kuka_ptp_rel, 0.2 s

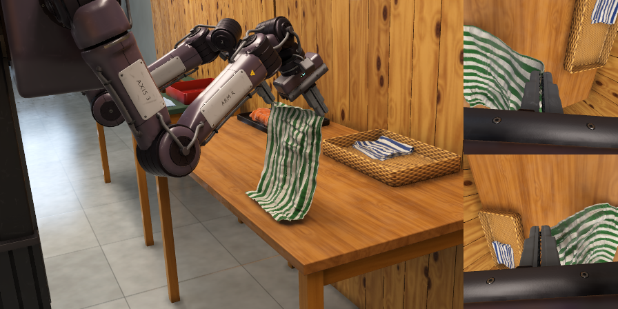R joints 18 5 -19 107 -9 -91 -61, 584 -110 290, 53 0 -85, -85 0 -53, 2. L joints 15 3 -8 106 -38 -89 -43, 579 144 274, 53 0 -85, 85 1 53, 3. Torso joints 880. Base. Camera -70 -1170 588, 36 88 -30, 92 -39 -6

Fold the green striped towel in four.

R: PTP_REL {A1 0.76, A2 0.48, A3 -0.40, A4 -3.49, A5 0.10, A6 3.42, A7 0.42}
R: GRIP(2.7)
L: PTP_REL {A1 1.61, A2 3.02, A3 -2.70, A4 -3.67, A5 1.45, A6 3.77, A7 1.85}
L: GRIP(3.9)
